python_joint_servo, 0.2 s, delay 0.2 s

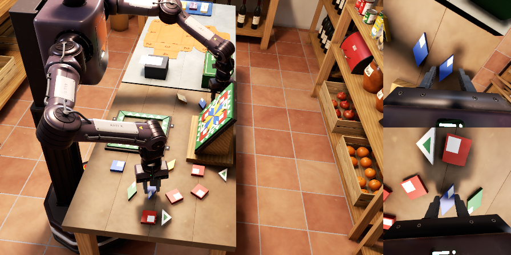R joints 91 83 -119 113 -64 -10 13, 351 -391 38, 1 0 -100, -97 -25 -1, 33. L joints 87 9 -119 44 -66 18 56, 623 142 45, 0 0 -100, 96 27 0, 50. Torso joints 755. Base. Camera 421 -1185 1073, 5 74 -67, 100 0 7
right.servo_j([1.596, 1.455, -2.072, 1.971, -1.115, -0.181, 0.221])
right.gripper.move(0.033)
left.servo_j([1.515, 0.149, -2.072, 0.769, -1.160, 0.313, 0.978])
left.gripper.move(0.050)
torso.move(0.755)
base.move(0.000, 0.000, 0.000)

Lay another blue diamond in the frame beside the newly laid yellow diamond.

right.servo_j([1.667, 1.345, -2.108, 2.167, -1.179, -0.234, 0.399])
right.gripper.move(0.027)
left.servo_j([1.513, 0.146, -2.074, 0.764, -1.158, 0.316, 0.976])
